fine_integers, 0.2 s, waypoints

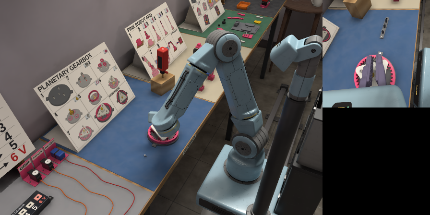R 383 74 84, 34 -77 -54, -91 -41 0, 7. Base. Camera -79 922 900, 40 -67 -62, -87 -50 -1
38269,7446,8446,19951,-12907,10845,745,0,0,0

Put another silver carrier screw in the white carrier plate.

37738,10218,8296,18297,-12597,11648,0,3,-15,0
